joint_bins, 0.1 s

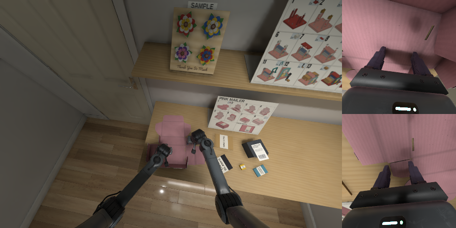R joints 3 1 -8 76 -21 -79 31, 427 -159 34, 0 5 -100, 3 100 5, 50. L joints 1 5 -41 79 5 -69 34, 375 42 17, 17 -1 -99, 4 100 0, 70. Torso joints 732. Base. Head 0 63. Camera 223 0 946, 45 0 -89, 0 -100 0

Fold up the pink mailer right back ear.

130 128 128 122 129 133 127 136 128 128 128 128 128 128 128 190 128 128 128 128 128 128
